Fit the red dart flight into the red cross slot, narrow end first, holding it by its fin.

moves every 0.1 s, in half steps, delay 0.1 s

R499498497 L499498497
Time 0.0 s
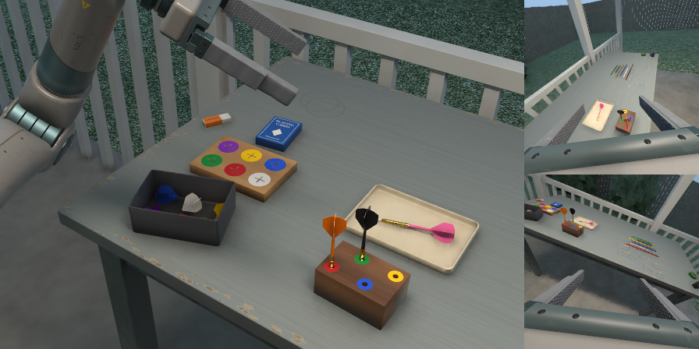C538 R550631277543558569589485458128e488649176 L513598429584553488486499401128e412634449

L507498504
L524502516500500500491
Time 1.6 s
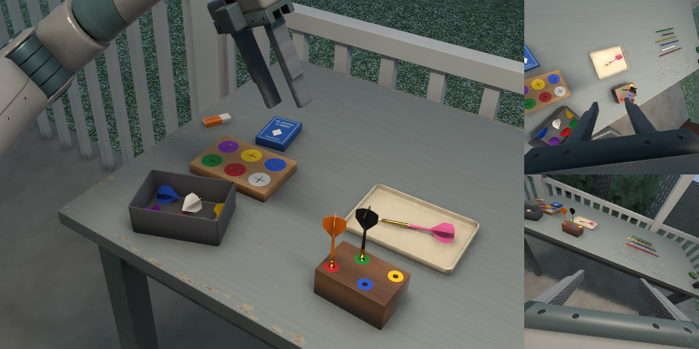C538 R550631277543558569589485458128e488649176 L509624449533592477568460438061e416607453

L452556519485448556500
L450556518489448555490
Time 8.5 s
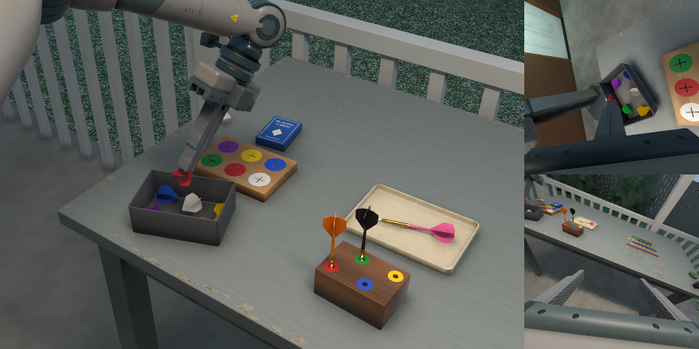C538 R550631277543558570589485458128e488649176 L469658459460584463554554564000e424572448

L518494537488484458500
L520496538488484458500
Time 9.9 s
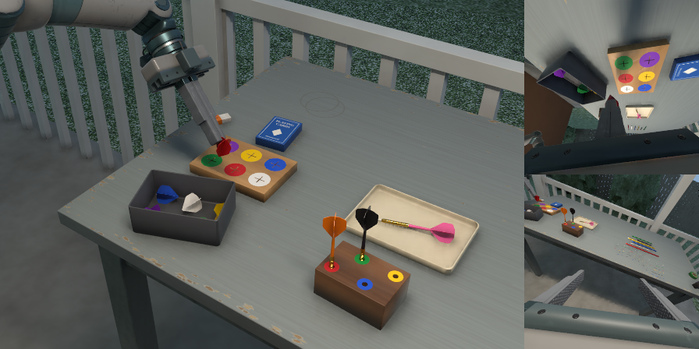C538 R550631277543558570589485458128e488649176 L482662483553566447562512577000e402586452

L513524527495482456500
L512530523494482458500
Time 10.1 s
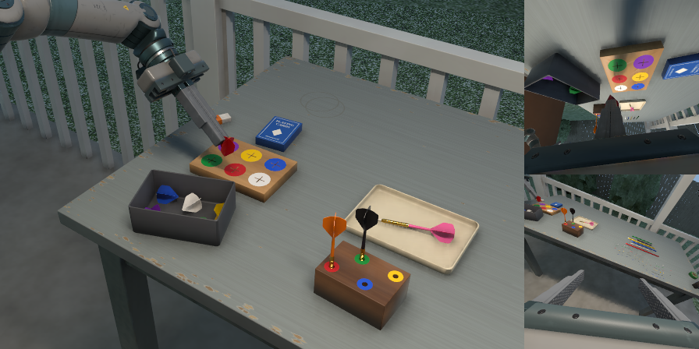C538 R550631277543558569589485458128e488649176 L483664485564557449559506581000e401589453

L511538520496484465500
L509546518497488476500
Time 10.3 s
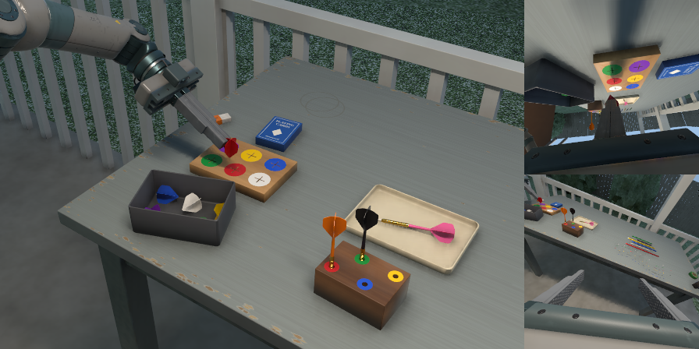C538 R550631277543558569589485458128e488649176 L484667487573548451555501583000e402593453

L505540512
L503528505
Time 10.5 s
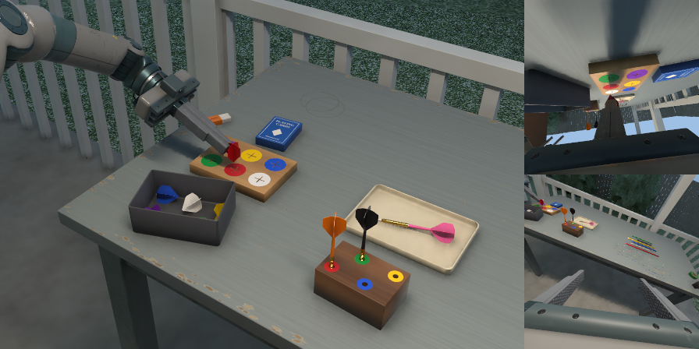C538 R550631277543558569589485458128e488649176 L485671489576544453553499585000e404597453

hold
hold
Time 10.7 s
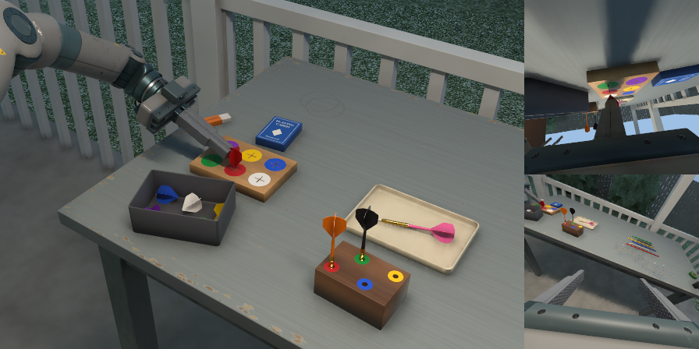C538 R550631277543558569589485458128e488649176 L485673489577544453553498585000e405599454

L497498497
hold
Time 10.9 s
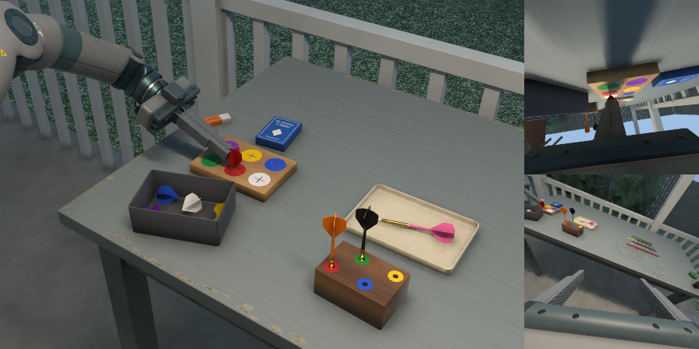C538 R550631277543558569589485458128e488649176 L485673489577544453553498585000e405599454

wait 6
L499498497502502501500
L501502498503504503500
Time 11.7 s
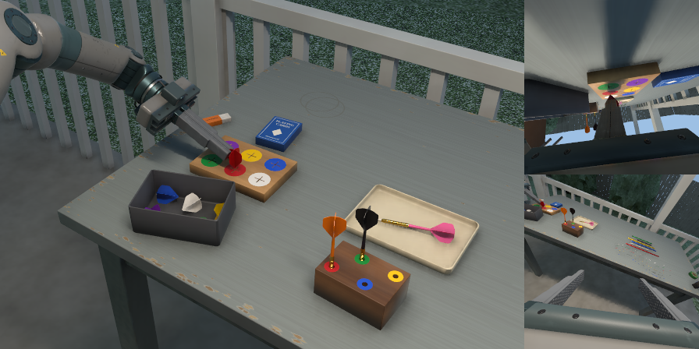C538 R550631277543558569589485458128e488649176 L485673489576544453553498585000e405599454

L501502498503504503500
L501504498
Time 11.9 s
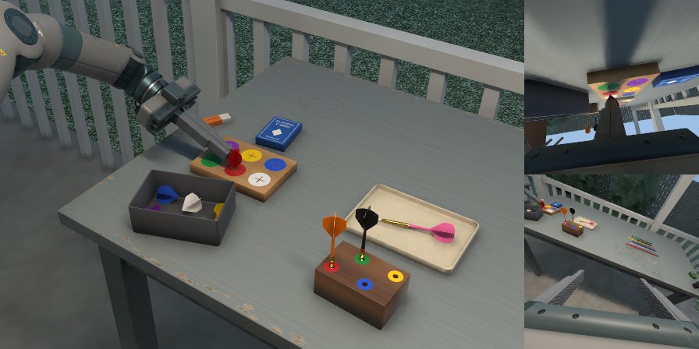C538 R550631277543558569589485458128e488649176 L485674489575546453554498584000e406599454

hold
hold
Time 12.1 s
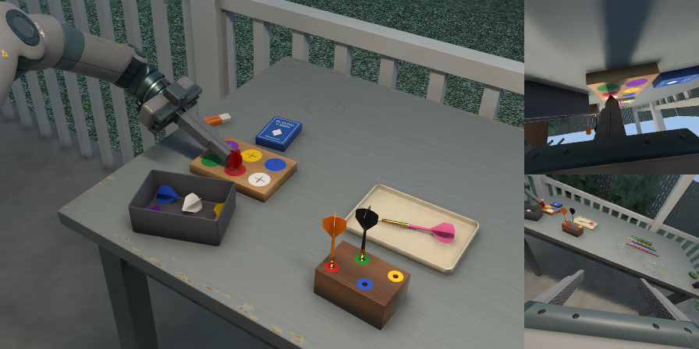C538 R550631277543558569589485458128e488649176 L486674489575546452555498584000e406599454

L496498499
L497498497
hold
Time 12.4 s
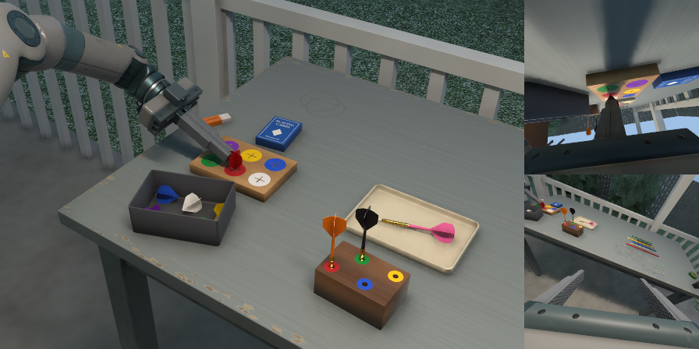C538 R550631277543558569589485458128e488649176 L485675489575546452555498584000e406600454

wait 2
L501498498
hold
L499500497
